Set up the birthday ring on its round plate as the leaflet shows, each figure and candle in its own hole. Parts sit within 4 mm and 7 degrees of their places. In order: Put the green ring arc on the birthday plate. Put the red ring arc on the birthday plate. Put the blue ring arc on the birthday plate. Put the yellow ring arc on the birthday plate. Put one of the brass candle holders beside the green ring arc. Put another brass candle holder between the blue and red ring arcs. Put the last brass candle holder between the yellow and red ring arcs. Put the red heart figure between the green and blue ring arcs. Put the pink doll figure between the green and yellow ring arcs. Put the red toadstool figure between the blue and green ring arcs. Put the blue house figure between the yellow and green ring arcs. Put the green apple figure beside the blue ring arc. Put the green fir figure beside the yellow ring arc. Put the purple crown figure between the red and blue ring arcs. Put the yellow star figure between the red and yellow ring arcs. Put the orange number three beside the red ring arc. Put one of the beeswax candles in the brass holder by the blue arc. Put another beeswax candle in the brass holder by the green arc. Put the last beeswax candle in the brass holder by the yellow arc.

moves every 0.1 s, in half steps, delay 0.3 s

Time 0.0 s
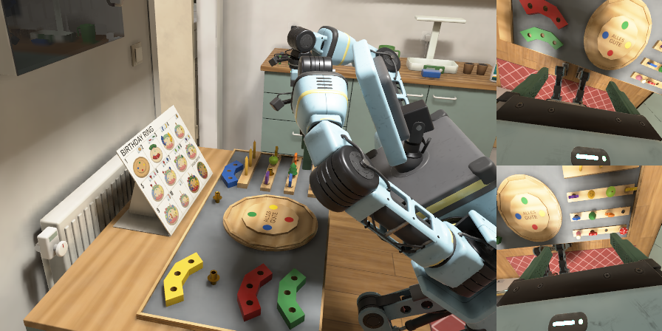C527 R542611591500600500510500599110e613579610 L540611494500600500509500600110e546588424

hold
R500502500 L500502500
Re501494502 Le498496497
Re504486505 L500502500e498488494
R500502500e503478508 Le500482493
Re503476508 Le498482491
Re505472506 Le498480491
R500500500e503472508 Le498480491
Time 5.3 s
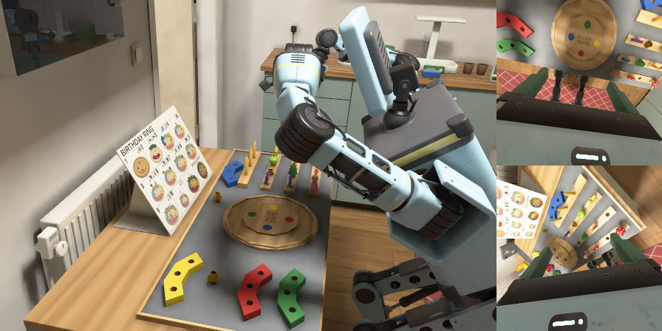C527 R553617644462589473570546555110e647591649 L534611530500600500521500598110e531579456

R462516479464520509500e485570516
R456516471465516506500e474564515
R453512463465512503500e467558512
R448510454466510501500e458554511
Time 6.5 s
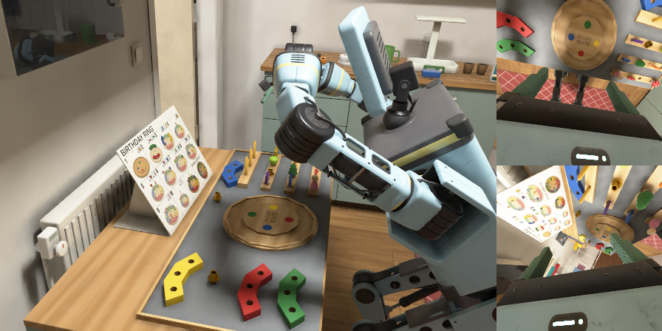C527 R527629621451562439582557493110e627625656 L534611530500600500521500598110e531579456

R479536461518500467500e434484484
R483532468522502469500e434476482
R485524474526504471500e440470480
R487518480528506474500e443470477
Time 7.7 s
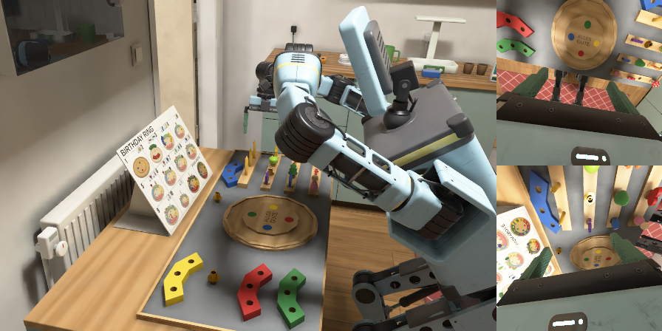C527 R516643604495598480600504494110e588612644 L534611530500600500521500598110e531579456

R498492504515506496500e489482488
R498494504510504497500e494486492
R500496503506502498500
hold
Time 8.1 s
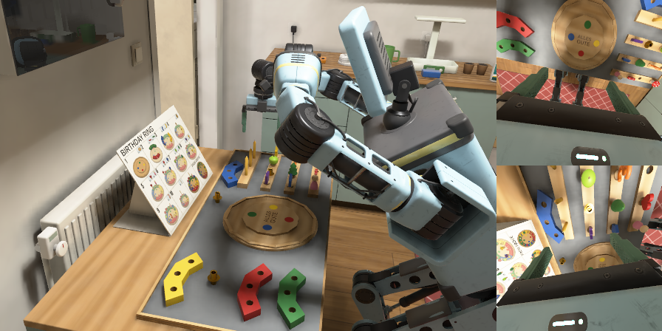C527 R515641606499600496599500488110e584605640 L534611530500600500521500598110e531579456

hold
R497502502 L500502497
R481510504 L500516483500492500500
R460522510500500500485 L498532464500484500500
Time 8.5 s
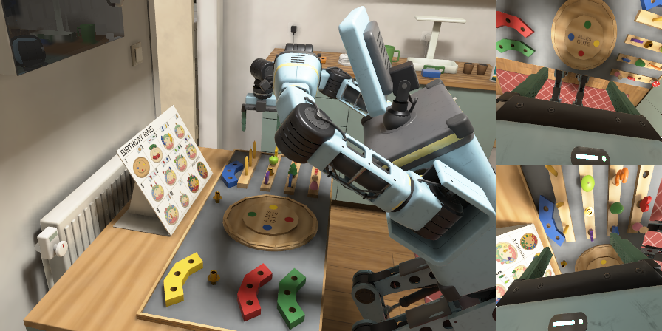C527 R515640606500600500599500487110e582603639 L534611530500600500521500598110e531579456

R429540515 L494556435500468500500
R408554521501500502460 L493574410500454500490
R404574521 L492588399500442500500e499532388
R413592520501502502481 L494590395500432500480e509534384
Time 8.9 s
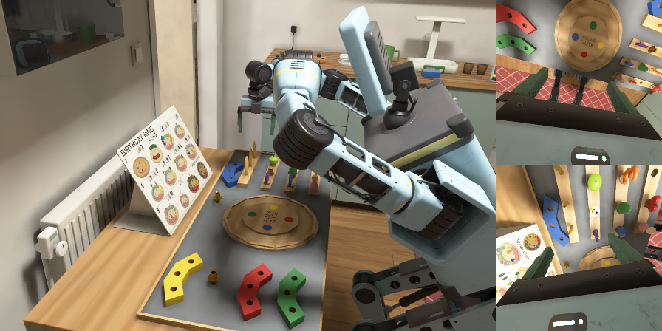C527 R509644608500600500599500487096e580604637 L534616524500600500513500599110e530581451

R439606515 L496592394500426500500e517538385
R464610509500500503500 L495592392500424500481e525544389
R485592504 L495592392499422498500e533548391
R496562501 L496590394499422498493e541554395
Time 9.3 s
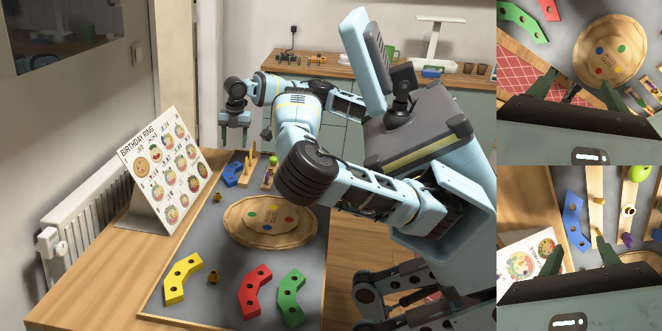C527 R490661612501600500599499486062e567611626 L532635502499600500467499594083e529588429

R500530500 L496592391500426500500e554554398
L496590394498430501500
L495588396498438501500
L496582404500448500500
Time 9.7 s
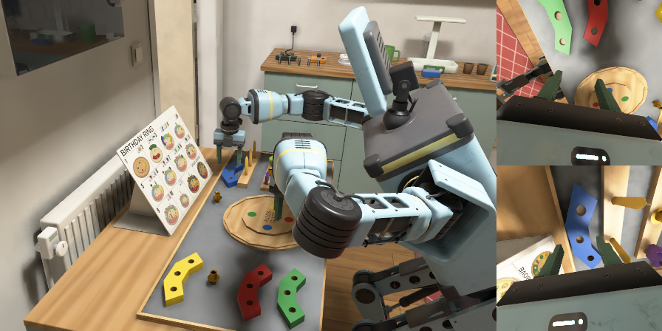C527 R487678613500600500599500486062e564620623 L531656479500600500420500561062e536599405

L497564425500462500500
L499542448497478500500
L498520474497490500500
L498506491
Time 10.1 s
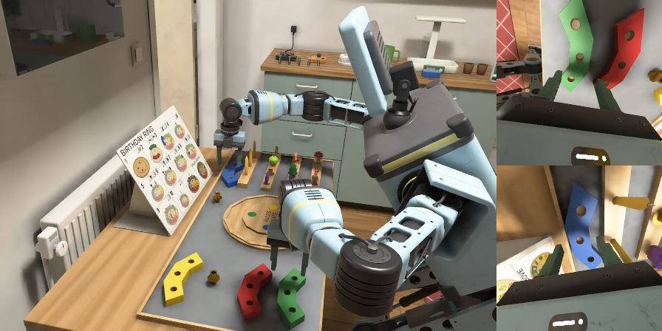C527 R487678613499600500599501486062e564620624 L530674457500600501402500521062e551611385

hold
hold
L500510500501500502500
L499520498
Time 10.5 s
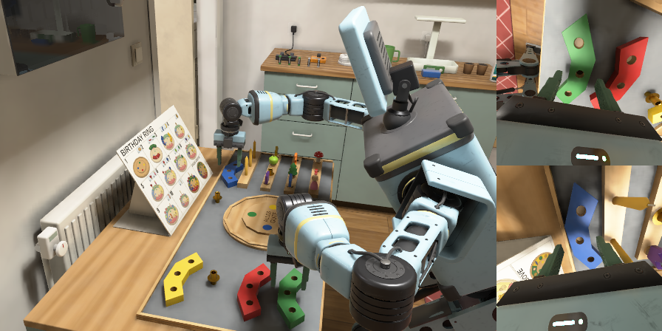C527 R487678613499600500599500486062e564620624 L530678453500600500401500514062e556615381

L499528498
L499530498
L500524500
L500514500500500500460
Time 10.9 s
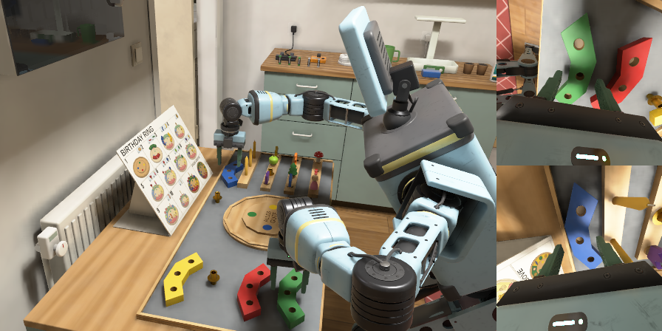C527 R487678613499600500599500486062e564620624 L530680452500600500401500514062e556616380

L500508500500500500460
L500502500500500500460
L500500500500500500460
L500496500500500500490
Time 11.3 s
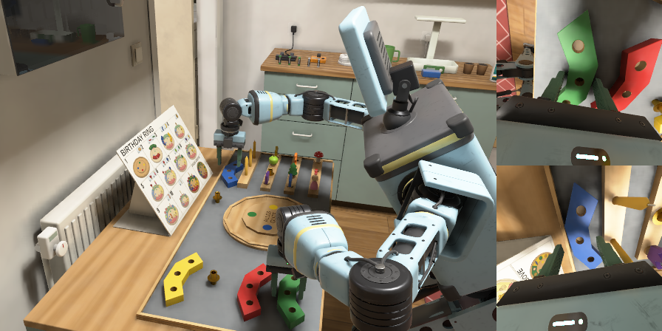C527 R487678613499600500599500486062e564620624 L530685452500600500401500514047e556617381

L500476503500502500490
L495454514500502500490e490478507
R500500500 L481442549e455464536
L467442587500502500500e421460571
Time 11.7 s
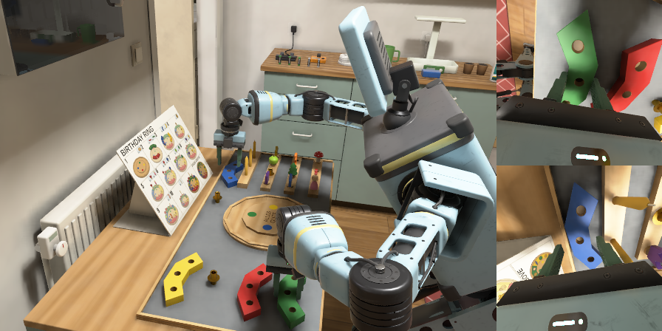C527 R487678613500600500599500486062e564620624 L530685452500600500401500514043e556618381

L456462615e404464599
L451488629500502500500e403472617
L450504634501504502500
L450506634503504500500
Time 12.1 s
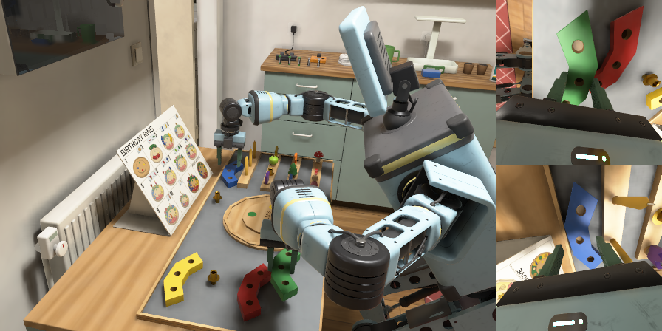C527 R487678613500600500599500486062e564620623 L525673465500600500401500516043e547611389

L450506631
L449506633501504502500e456500632
L449508633501504502500
L449508633
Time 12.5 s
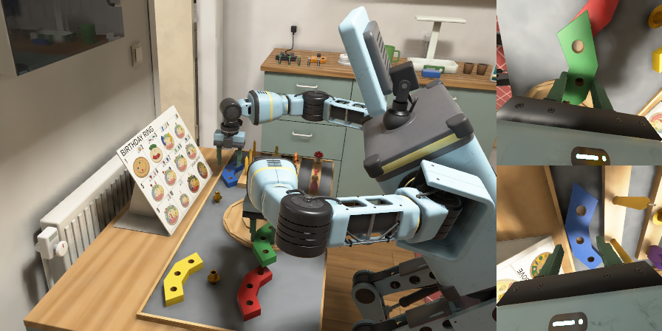C527 R487678613500600500599500486062e564620624 L514673494500600500402500517043e528608415

L450508627500502500500
L452506620
L463506595501502502500
L475504563
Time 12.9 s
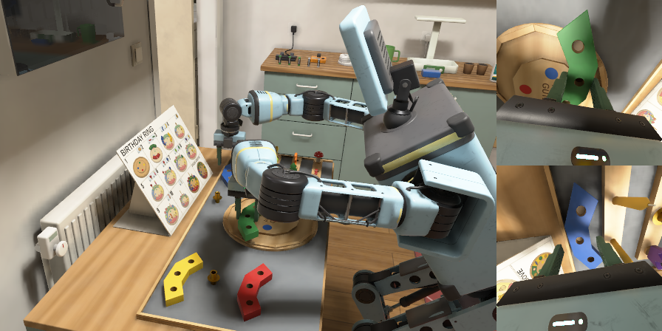C527 R487678613500600500599500486062e564620623 L505674519500600500402500519043e521609445

L484502529
hold
hold
L499500498
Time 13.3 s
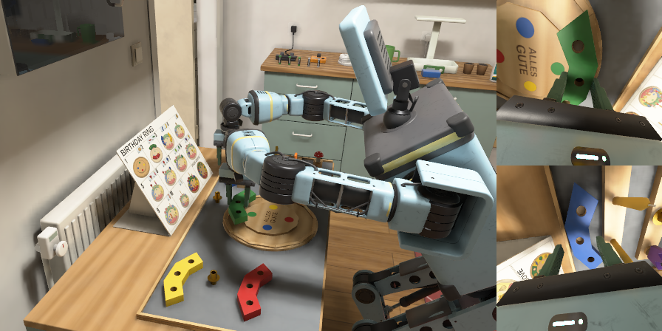C527 R487678613500600500599500486062e564620623 L497675541500600500402500521043e522613468

L500502500
L497510500
L496520498499500498500
L496522498
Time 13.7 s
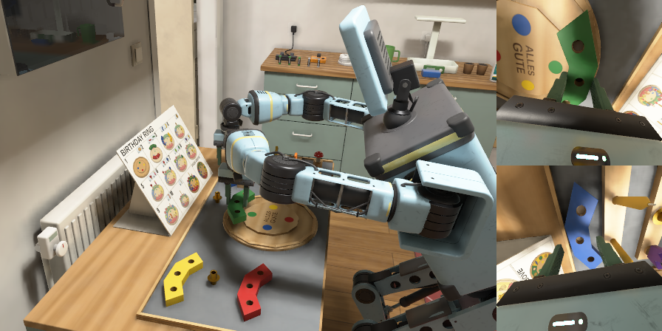C527 R487678613499600500599500486062e564620623 L496676541500600500402500521043e523613469

L499518498
L503510498
L506504498
L504504499
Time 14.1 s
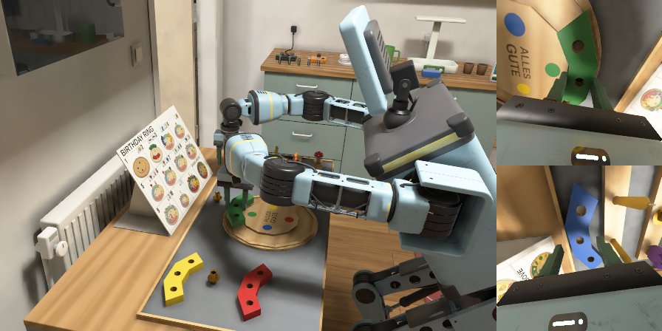C527 R487678613500600500599500486062e564620623 L495679541501600500402501521043e523615470

L503508500
L502510499
L500508500
hold
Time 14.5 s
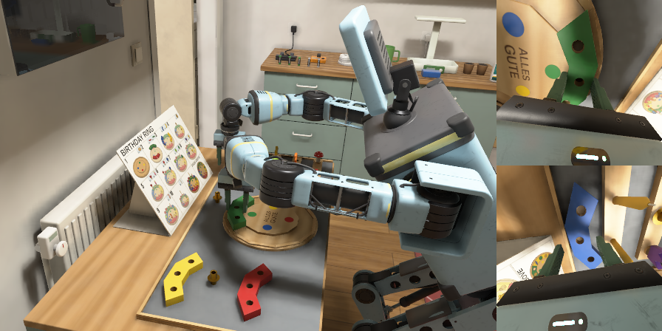C527 R487678613500600500599500486062e564620623 L496681541500600500402500520043e522616469

hold
hold
L500502500499500498512
hold
L500502500500500500500
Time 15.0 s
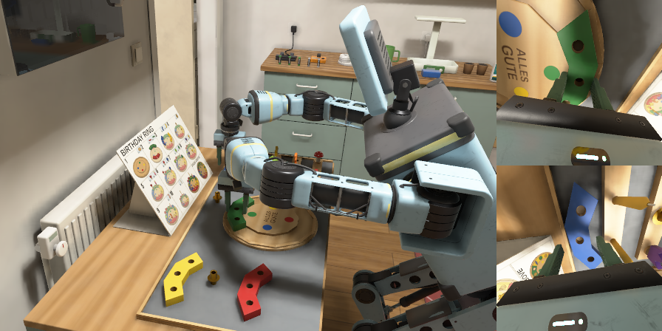C527 R487678613499600500599500486062e564620623 L496682541500600500402500521043e522617469

hold
L499488498500498500500
L500470500500496500500
L502456486500480500500
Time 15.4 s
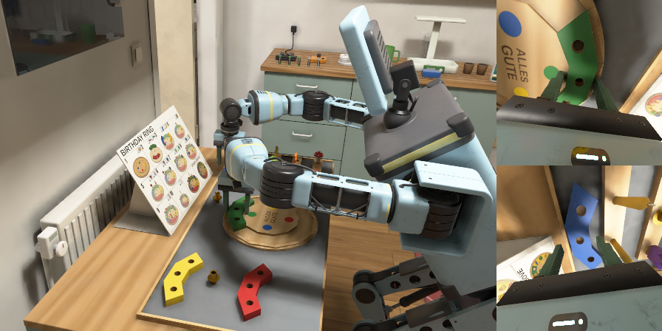C527 R487678613500600500599500486062e564620623 L496682541501600500402501521055e523617470

L505450459498456501500e494458455
L507462435498436501500
L508484424500426500500
L509500421500420500500
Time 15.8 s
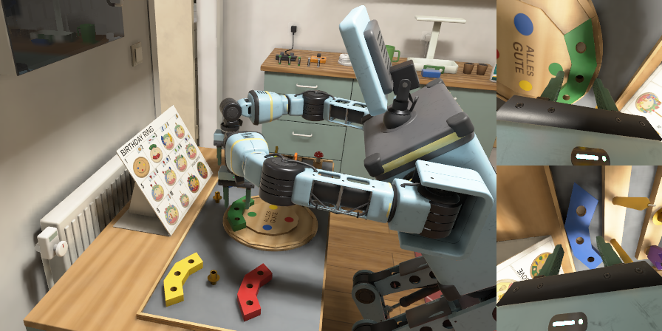C527 R487678613499600500599500486062e564620623 L496676538501600500400501509055e522614468

L509506421500420500500
L510506426498420501503
L508506430498420501500e507488435
L508506434500420500500e509488438
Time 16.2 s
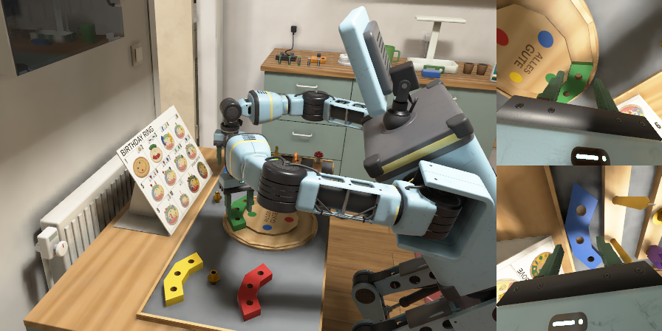C527 R487678613499600500599501486062e564620624 L498673522500600500411500455055e521608452

L508506434500420500500e512490439
L507506432500418500500e513488440
L508506434500418500500e517490442
L510508433499420498503
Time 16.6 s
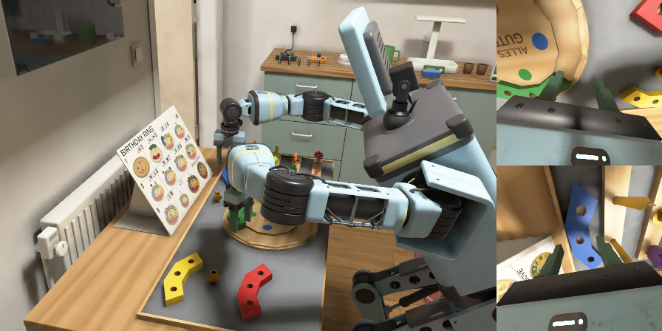C527 R487679613500600500599500486062e564621624 L500674507500600500452500413058e522606436

L507504432498420501500
L507506432498420501500
L509506431500420500500
L508506427500420500500e532498436
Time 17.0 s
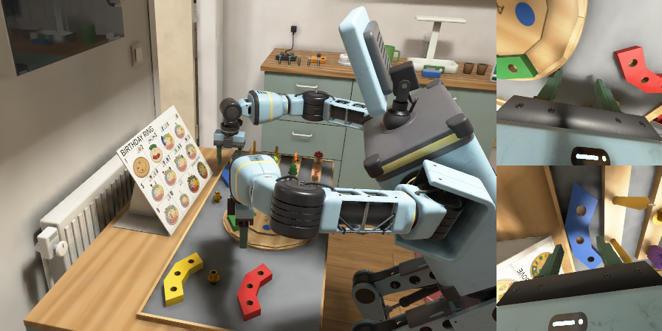C527 R487678613499600500599500486062e564620624 L502675492500600500510500401061e526604423

L510506423500420500500e535500439
L510508420500420500500e539502439
L511508414498424501500
L509506421498434501500
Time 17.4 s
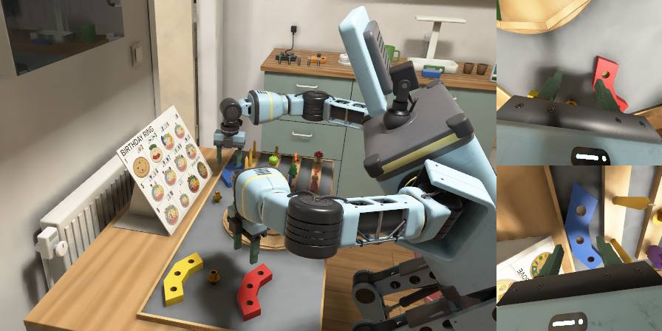C527 R487678613500600500599500486062e564620624 L503677479500600500559500419061e532604410

L508504440500454500500
L505504464499474498500
L504502485499490498500
hold
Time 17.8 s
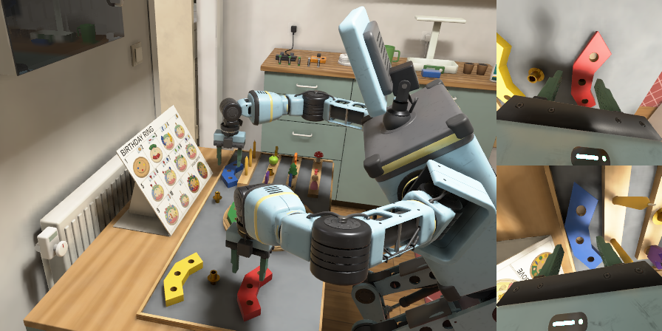C527 R487678613499600500599501486062e564621624 L506678460499600500594501467061e541606396

L500500500500500500500
hold
L498506501
L498514501
L500522503
L501526502
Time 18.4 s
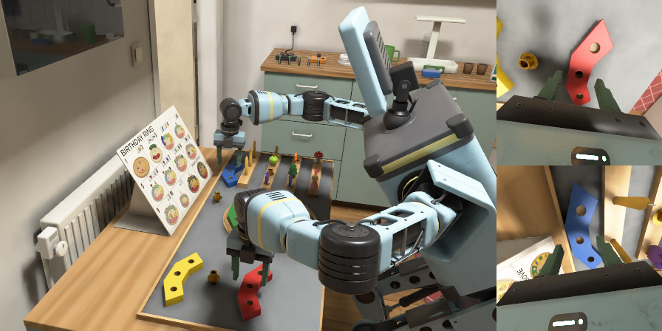C527 R487678613499600500599500486062e564620624 L507679457500600500597500474061e544607392

L500524500
L500518500
L500510500500500500460
L500504500500500500460
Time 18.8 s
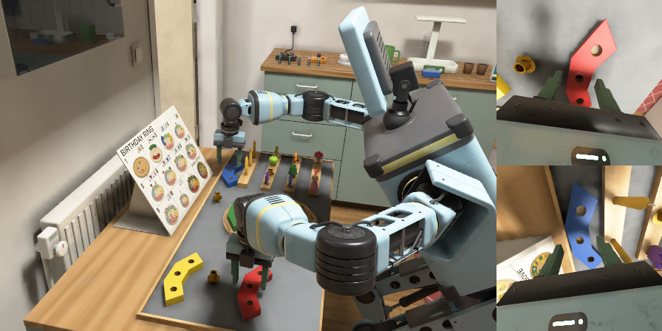C527 R487678613500600500599500486062e564620624 L506682457500600500597500474061e543609393

L500500500500500500460
L500500500500500500490
L500490500500502500490
L500472500500502500490e504484499
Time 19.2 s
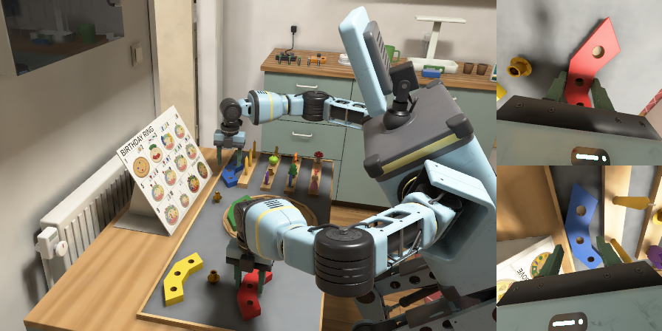C527 R487678613499600500599500486062e564620624 L506685457500600500597500474044e543610393

L504454509500514500500
L513446525500534500500
L525456544500554500500
L536474558500568500500
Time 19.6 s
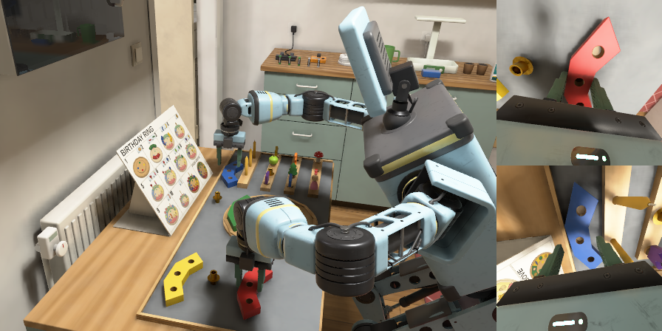C527 R487678613500600500599500486062e564620624 L506683457500600500596500474043e543608393

L539492566500572500500e473484535
L538500564502574499500e471488541
L535500561502574499500e472488543
L536502558500574500500
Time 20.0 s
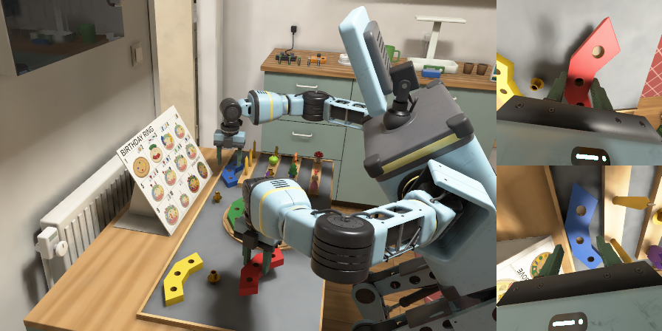C527 R487678613500600500599500486062e564620624 L510674464500600500584500446043e541604396

L534502557500574500500
L533502555500572500500
L532500553500572500500
L532500553500574500500e477496549
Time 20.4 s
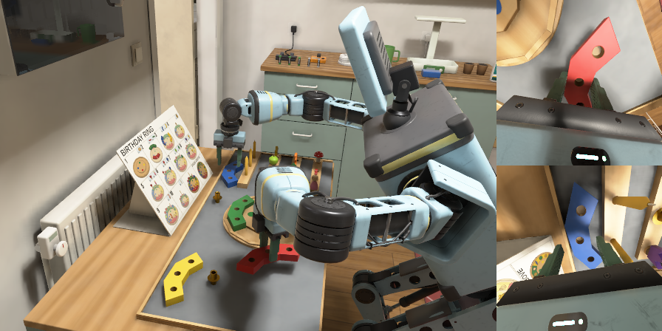C527 R487678613500600500599500486062e564620623 L520674479500600500536500407043e535602406

L531502552500574497500e478498551
L532502553500574497500e479498553
L532502553500572500500e480498554
L532500553500574500500e482500553
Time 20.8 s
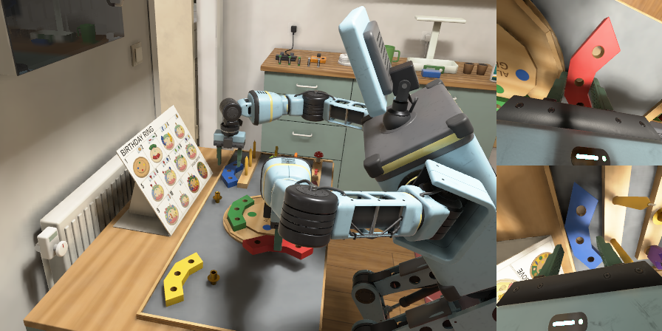C527 R487678613500600500599500486062e564620624 L527674491499600500481500402043e529602416

L533500555500574500500e484500559
L534502557500572500500e484506559
L537502560502574499500e488504568
L538502561502574499500
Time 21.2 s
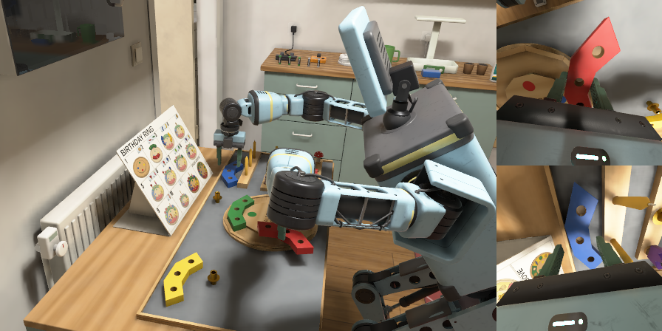C527 R487678613499600500599500486062e564620624 L534675502500600500432500427043e525601428

L540502565500572500500
L541502569500570500500
L536502563500558500500
L529502546502540499500
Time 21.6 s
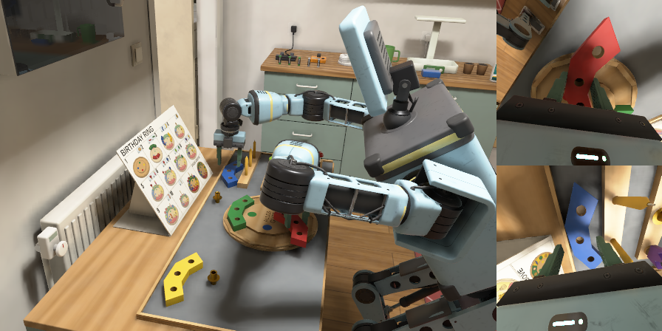C527 R487678613500600500599500486062e564620623 L542675515500600500403500474043e522602443

L517500527502522499500
L507498512500510500500
hold
hold
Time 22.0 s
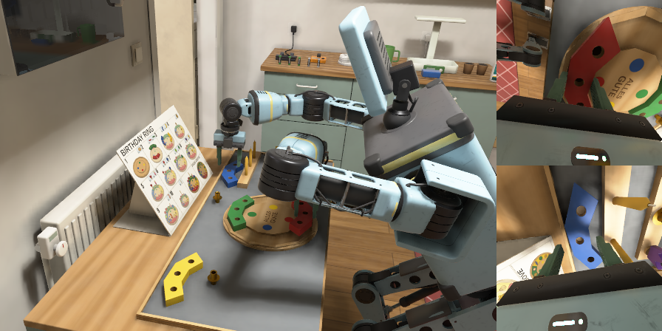C527 R487678613500600500599500486062e564620623 L549676527500600499401500514043e522604458

hold
hold
R500510497502502499500 L500510497503498500500
R499522496 L501520494
R500530497 L499524496
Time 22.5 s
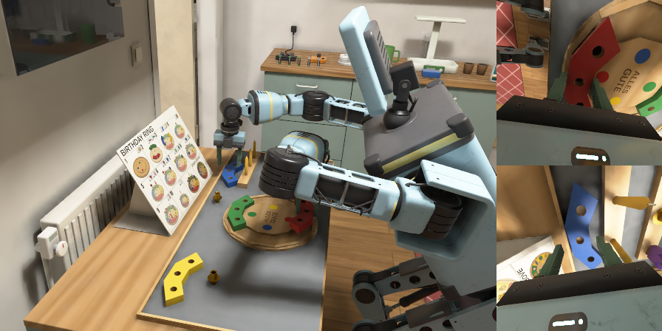C527 R487678613499600500599500486062e564620623 L550676529500600499402500521043e522605460

R500530500 L500520500
R500522500 L497512502
R500514500500500500460 L494504502
R500506500500500500460 L494504499
